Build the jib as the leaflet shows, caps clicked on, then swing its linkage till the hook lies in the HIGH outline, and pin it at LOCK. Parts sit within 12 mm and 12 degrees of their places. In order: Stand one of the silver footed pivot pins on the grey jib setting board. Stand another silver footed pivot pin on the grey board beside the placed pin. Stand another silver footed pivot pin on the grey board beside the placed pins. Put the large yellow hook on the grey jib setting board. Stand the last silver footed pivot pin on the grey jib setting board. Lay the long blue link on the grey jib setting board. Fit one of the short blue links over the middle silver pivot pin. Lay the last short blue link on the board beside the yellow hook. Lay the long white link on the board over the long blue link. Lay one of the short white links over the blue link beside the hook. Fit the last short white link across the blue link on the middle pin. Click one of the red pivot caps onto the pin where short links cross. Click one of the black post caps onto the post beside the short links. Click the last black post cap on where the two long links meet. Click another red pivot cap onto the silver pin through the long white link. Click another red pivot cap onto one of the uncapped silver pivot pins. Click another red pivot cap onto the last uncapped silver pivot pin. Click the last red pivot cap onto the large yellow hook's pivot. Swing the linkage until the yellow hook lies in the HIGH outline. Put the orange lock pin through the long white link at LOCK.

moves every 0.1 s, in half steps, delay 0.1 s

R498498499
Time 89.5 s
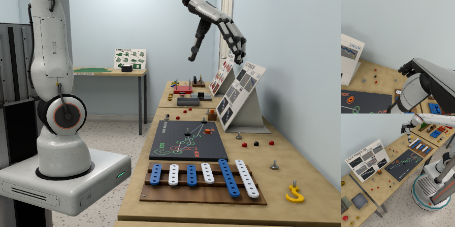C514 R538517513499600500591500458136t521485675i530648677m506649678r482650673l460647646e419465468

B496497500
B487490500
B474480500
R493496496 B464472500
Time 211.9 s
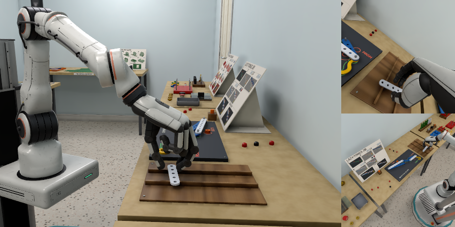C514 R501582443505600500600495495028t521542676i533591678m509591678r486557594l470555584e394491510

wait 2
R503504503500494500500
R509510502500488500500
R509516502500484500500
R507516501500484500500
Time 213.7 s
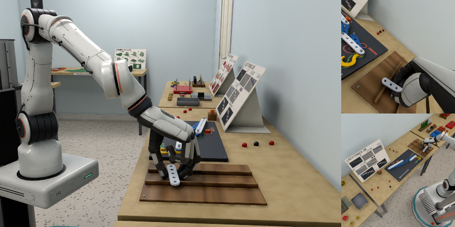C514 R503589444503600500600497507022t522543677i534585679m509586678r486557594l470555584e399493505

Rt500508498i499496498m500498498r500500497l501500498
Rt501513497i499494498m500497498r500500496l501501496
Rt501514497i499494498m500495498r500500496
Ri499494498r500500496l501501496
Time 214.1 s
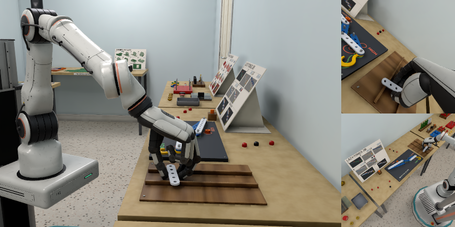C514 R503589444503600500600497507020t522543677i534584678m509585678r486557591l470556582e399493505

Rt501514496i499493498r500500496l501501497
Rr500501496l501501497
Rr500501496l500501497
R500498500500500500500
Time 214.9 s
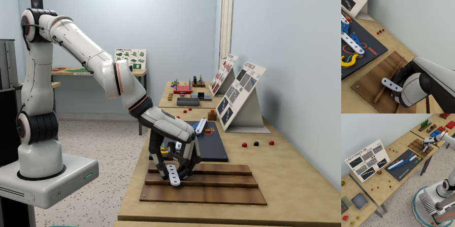C514 R503589443503600500600497507019t521544676i534584678m509585678r486559582l470558574e399493505

Rt501510498i499495499m500496499r500501499
Rt500503500i500499500m500499500r500500501l500500501
Rt500499500i500501500m501501500r500499502
Rt500499500m500501500
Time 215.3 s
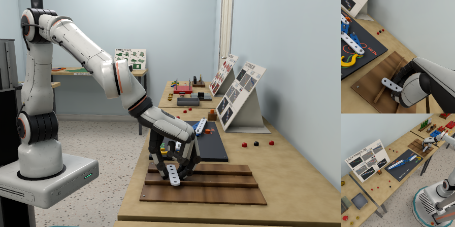C514 R503589443503600500600497507020t521543677i534584679m509585678r486559581l469559573e399493505

Rt500498499i500502499m500502499
Rt500498500i500503500m500503500
Rt500497500i500503500m500503500
Rt500499500i500504500m500503500r500499503l501498503
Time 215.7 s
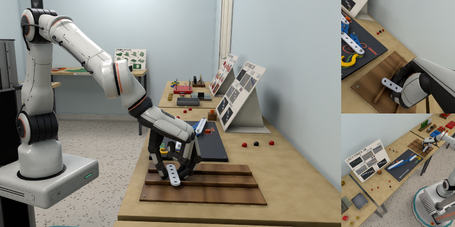C514 R503589443503600500600497507025t521541676i534586678m509588678r486559582l469559574e399493505

R499502502i500504500m500502500
R499508502l501498503
R499512502501500498500i500498499r500499505l501499505
R499514502t500504500i500494499m500495500r500499509l501499508
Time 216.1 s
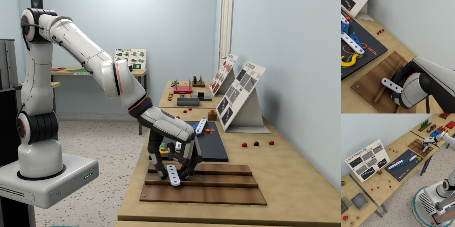C514 R503589443503600500600497507030t521540676i534591678m509590678r486558585l469557577e399493505

Ri500494500
Rm500495500
Rt500504500i500496500m500495500
Ri500494500m500495500
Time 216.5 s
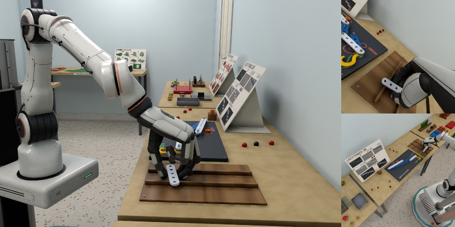C514 R503589443503600500600497507023t521541676i534585678m509586678r486557594l470556585e399493505

Rt501500500m500499500
Rt501504499i499499499m500499499
Rt501509498i499498498m499497498r500501497l500500497
Rt502514497i498496498m499495498r500500496l501500496
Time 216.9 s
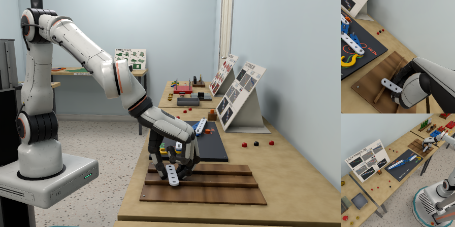C514 R503589443503600500600497507021t521540677i534582679m509584678r486557594l470556585e399493505

Rr500500496
Rr500500496l501501496
Rt501514497i499495498r500500496
Rm500495498r500500496l501501497
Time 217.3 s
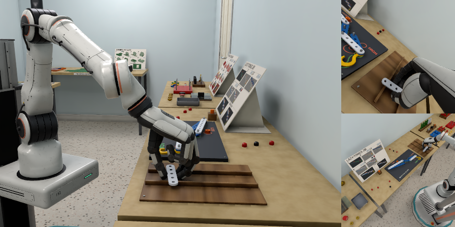C514 R502589443503600500600497507020t521541676i533583678m508583678r486557589l470556580e399493505

Rr500501496l500501497
hold
R502500501i500495499r500501496l500501497
R502480501
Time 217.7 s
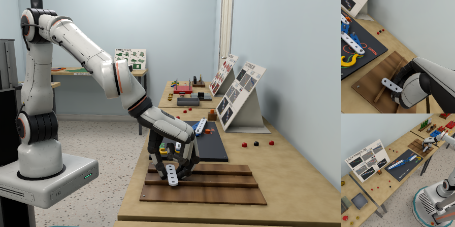C514 R503589443503600500600497507020t521541676i533582677m509582678r486558584l470558576e399493505

R502456510r499501497l500501497
R503440524
R509452552r499502498
R515476578
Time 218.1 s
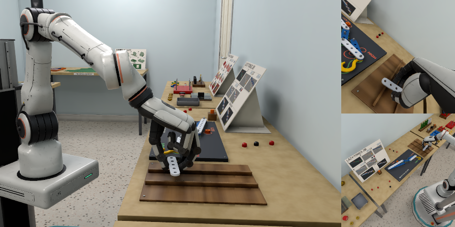C514 R504582446504600501600496507019t521543676i534583678m509583678r486558581l469559573e397492508

R518494596
R518500599r500502499
R517498598501502498500
R518498599501502498500
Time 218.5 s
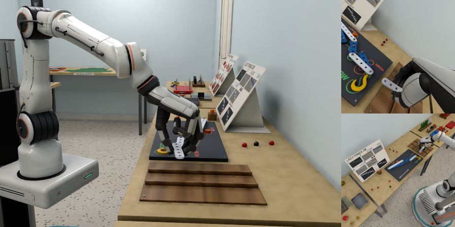C514 R508579465504600500600496507019t521543676i534583678m509583678r486560580l469559573e391491515

R518498596
R519500598
R519500598501500498500
R518498599
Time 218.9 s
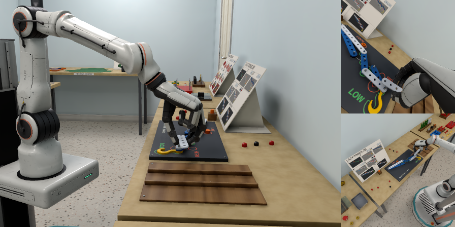C514 R512579486504600500600496506019t521543676i534583678m509583678r486561580l469559573e385490520

R518498596
R518498596501500498500
R518498596
R518498594501502498500
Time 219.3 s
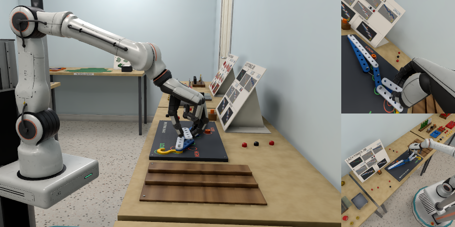C514 R517579507504600500600496505019t521543676i534583678m509583678r486561580l469559573e383490521

R515498575
R510498556
R504498532
hold
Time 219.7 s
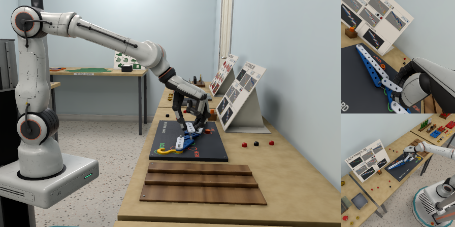C514 R520579524504600499600496504019t521543676i534583678m509583678r486561580l469559573e384490521

hold
hold
hold
hold
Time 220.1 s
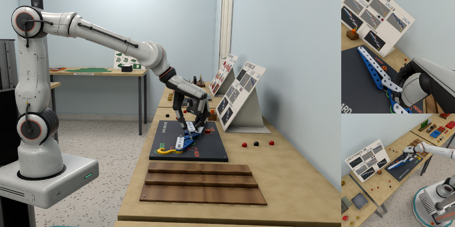C514 R521579526504600500600496505019t521543676i534583678m509583678r486561580l469559573e385490521

R500500497
hold
R498498499
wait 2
R496510499502500501500
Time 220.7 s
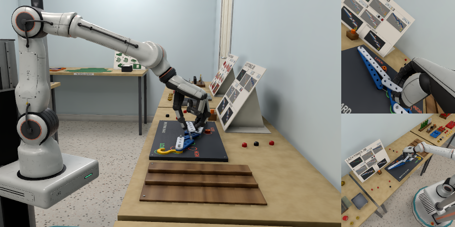C514 R521579526504600500600496505019t521543676i534583678m509583678r486561580l469559573e385490521

R494520498503502500500t500512497i498493498
R494522498
R496514499
R497510500
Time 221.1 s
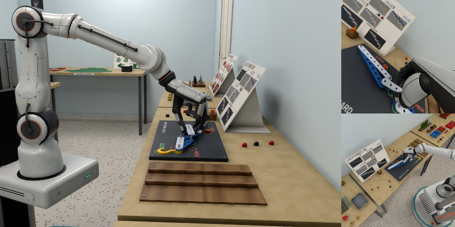C514 R520583526504600501600496504019t520543676i533583678m509583678r486561580l469559573e385490521

R498510499
R498514499500498500500
R497514497t501509498i500495498m500496498
R497514497t500503499i500498499m500499499
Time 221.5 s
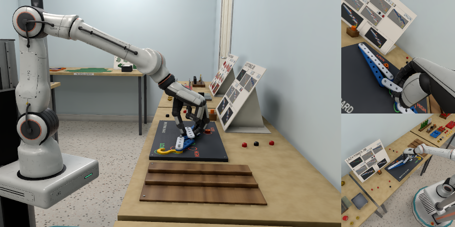C514 R520585526505600501600495504019t520543676i533583678m509583678r486561580l469559573e386490521

Rt500499500i500501500m500501500
Rt500498500i499501500m500501500
Rt500497501i499502500m500501500
Rt500496501i500502500m500502500
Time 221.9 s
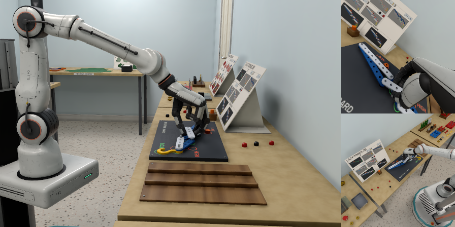C514 R520585525504600501600496504021t520542676i533585678m509585678r486561580l469559573e386490521

Rt500494501i500503500m500503500
Rt500493501i500503500
Rt500492501i500503500
Rt500492501
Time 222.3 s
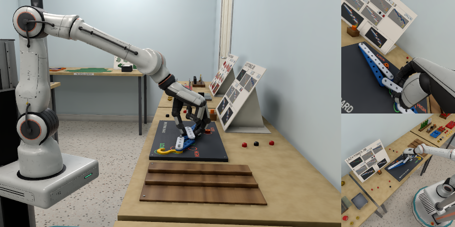C514 R520585525504600501600496504025t520542675i533587678m509588678r486561580l469559573e386490521

Rt500491501
hold
Rt500490502
Rr501500500l499500500
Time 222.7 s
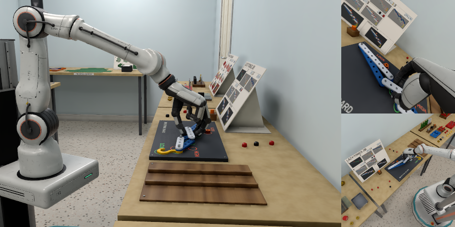C514 R520585525504600501600496504027t520541675i533588678m509589678r486561580l469559573e386490521

Rt501492502m500499499r500496514l501497512
Rt501500501i500498500m500497499r500496513l501497511
R494510500t501506500i500495499m500495498r499498506l501499505
R494496500t502508499i500494498m500494498r500500496l501501496
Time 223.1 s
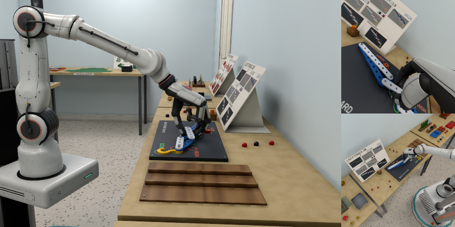C514 R520585525504600501600496504027t521540675i533589678m509588678r486557590l470556582e386490521

R497476500t501504500i500497499m500497499r500500496l501501496
R489464507t501499500i500499500m500498500r500501496l501501497
R474466515t500496501i500501501m500501501l500501498
R465482523r500501500l500500501
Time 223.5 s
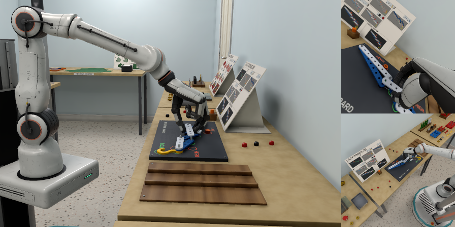C514 R519581526504600501600496504022t521542676i533585677m509585677r486557587l470557578e384490521

R464496524r500500504l500499503
R473510516t500503500i500505500m500505500r500499505l500499504
R488518505t500502500i500506500m500506500
R497518500r500500503l500500502
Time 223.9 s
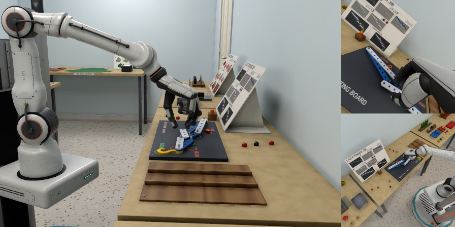C514 R512580531505600501600495504026t521539676i533587678m509587678r486558589l469557580e376490521

Rr500500503l500500502
Rr500500503l500500502
hold
R498492499l501499501
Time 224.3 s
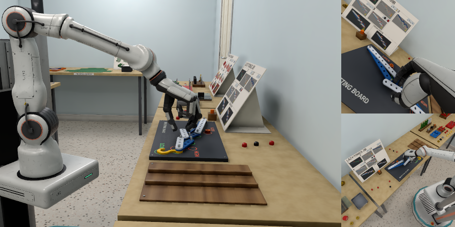C514 R512582531504600501600495505029t521541676i533592678m509592678r486557593l469557583e377490521

R498476499l501499501
R498462499
R498458499
R498468499
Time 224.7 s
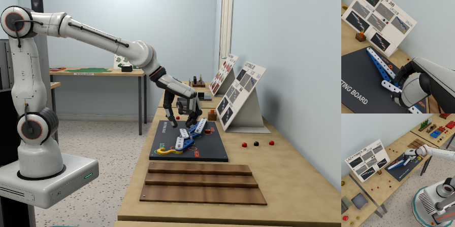C514 R512578531505600501600495504030t521541676i533592678m509592678r486557593l470556584e376490521

R498484499
hold
hold
hold
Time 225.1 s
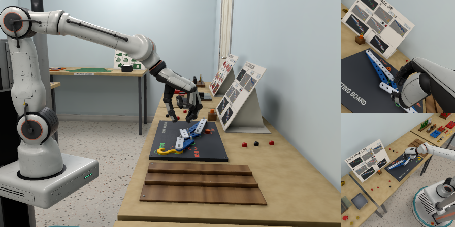C514 R512574531504600501600495505030t521541676i533592678m509592678r486557593l470556584e375490521

Rt500499501i500503501m500499500
Rt500487503i499517504m499489492
Rt500470503i496534503m498474467
Rt500453499i492546498m499472444
Rt500460497i490538495m501484442
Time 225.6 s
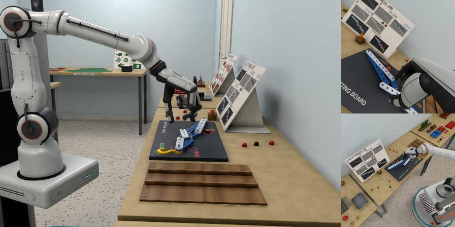C514 R512574531504600501600496505052t521521680i531617682m507571656r486557593l470556584e375490521

Rt501476497i492522495m501495467
Rt500487497i496509497m501498488
Rm500500494
hold
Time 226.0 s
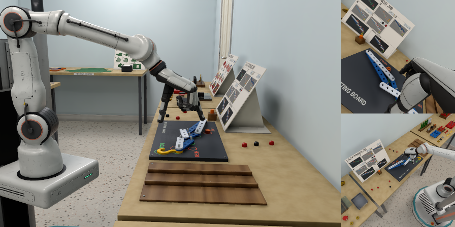C514 R512574531504600501600495505095t522487676i522645677m509560611r486557593l470556584e375490521

Rm500502496
hold
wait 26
R498482499t500508502i499497501
R498466499t500514502i499491501
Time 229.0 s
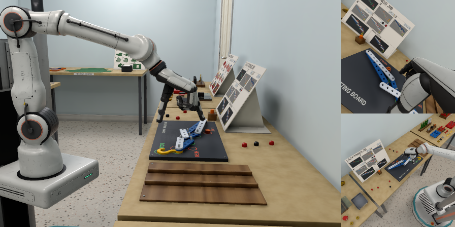C514 R512574531504600501600496505098t521484675i522645677m509562605r486557593l470556584e375490521

R500470497496500502500t500516501i500489500
R502486494495500503500t500512500i500491499
R505498494493498505500t500509499
R502504494493498505500t500511500i500495499
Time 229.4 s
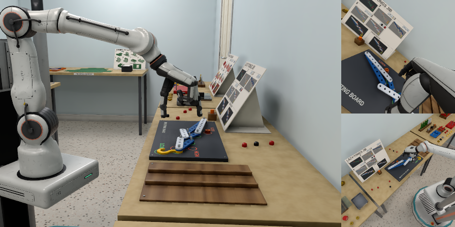C514 R512569530503600499600497505075t522501677i522632679m509562605r486557593l470556584e375490521

R501508496t500512500i500490500
R498512499t500512500i500487500
R498514499t500510499i500488500
R498512499t500509495i500488494
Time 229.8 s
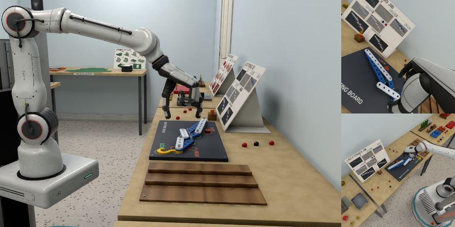C514 R513570529501600496600499505056t522514677i521622678m509562605r486557593l470556584e377490521

R500510500t500509489i500488487
R500510500t501509483i502488480
R498512499t500504490i502489485
R498512499t501504491i502490492
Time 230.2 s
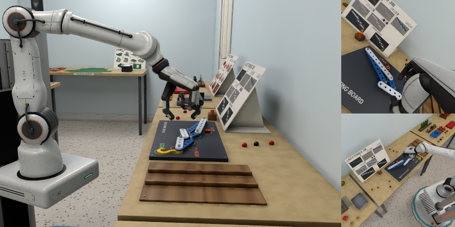C514 R513573530501600496600499506035t522527666i522604665m509562605r486557593l470556584e377490521

R498512499t501508494i500497498
R498512499t501506494i500496499
R498512499
R498510499
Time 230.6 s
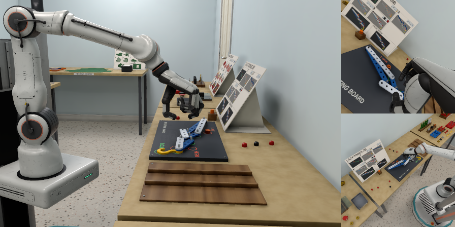C514 R513576530501600496600499506023t523535656i524597657m509562605r486557593l470556584e378490521

R498512499t500501500i500499500
R498512499
R498512499t501504500
R498512499t501503499i501497499m500500499
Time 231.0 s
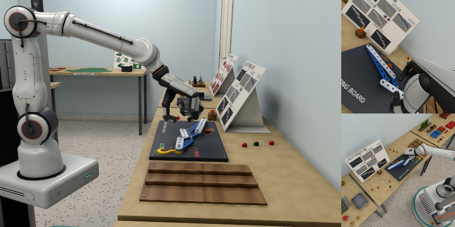C514 R513579530501600496600499506022t523536655i524595656m509562605r486557593l470556584e379490521

R500512500t501502500i500499500m500500501
R500512500t500501499i500498499m500500499
R498512499t500500501i499501500m500500501
R498510499i500501500
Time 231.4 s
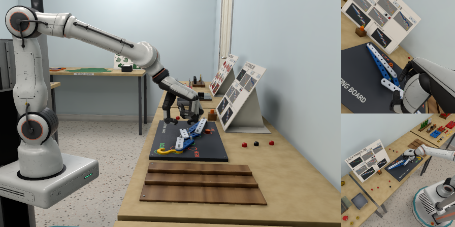C514 R513581530501600496600499506018t524538654i524594656m509562605r486557593l470556584e380490521

R498506499
hold
hold
hold
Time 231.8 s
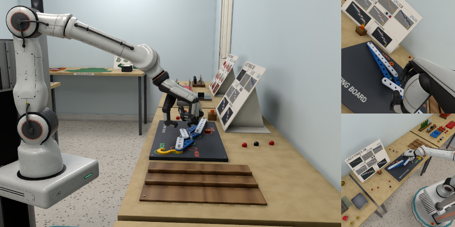C514 R513584530501600496600499505018t524538655i524594656m509562606r486557593l470556584e380490521

R504512498
R510524498
R507526498
R504518498
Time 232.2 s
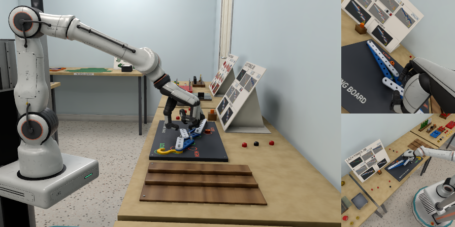C514 R514587529501600496600499506019t524538655i524594656m509562606r486557593l470556584e382490521

R501516498
R498514499
R498508499
R498502499
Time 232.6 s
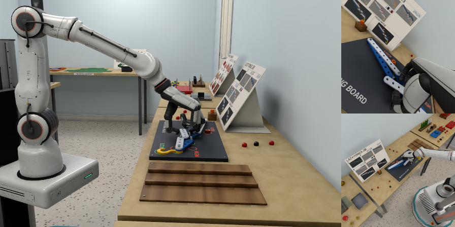C514 R515591529501600496600499506018t524538655i524594656m509562606r486557593l470556584e384490521

hold
Rt500503500i500498501
Rt500506500i500496501
Ri500496500
Ri500495500
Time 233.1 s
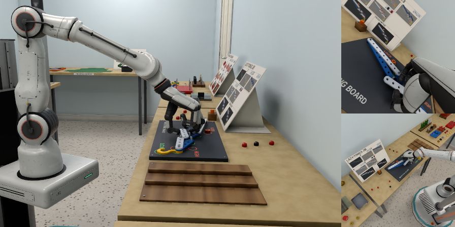C514 R515591529501600496600499506013t524542655i525592657m509562606r486557593l470556584e384490521

Ri500495500
Rt500501499
Rt500502499i500495500
Rt500503500i500495500
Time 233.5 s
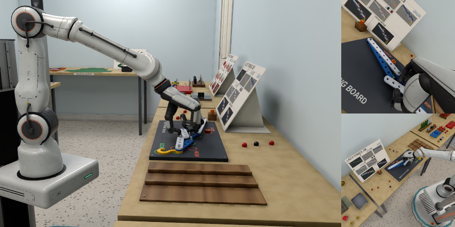C514 R515591529501600496600499505009t524544655i525588657m509562606r486557593l470556584e384490521

Rt500499500i500499500
Rt501502499i501498499m500500498r500500499l500500499
Rt501504497i501496497m500499495r500500496l501500496
Rt501505497i501495497
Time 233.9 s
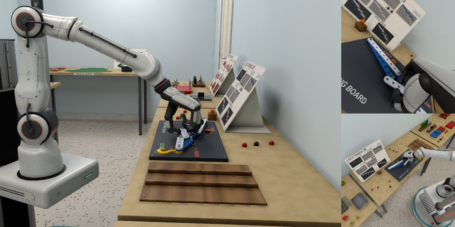C514 R515591529501600496600499505008t524545655i525586657m509562605r486557593l470556584e384490521

Rt500506498i500494498m500500495r500500496l501501496
Rm500500495r500500496l501501496
Rr500500496
Ri501495498m500500496r499501496l500501497
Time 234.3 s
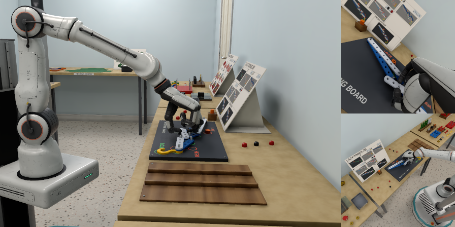C514 R515591529501600496600499505006t524546654i525585656m509561598r486557587l470557578e384490521

Rt501505499m500500496r499501496l500501497
R498498499
R498490499m500501496r500501496l500501497
R498482499
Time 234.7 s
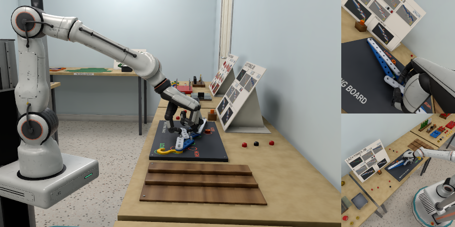C514 R515590529501600496600499506005t524547654i525585657m509561593r486557583l470558575e384490521

R498474499t500505499i501493497m500501497r500502498l500501498
R501472498m500502498r499502498l500501499
R511472493501500498500
R520476488505500497500
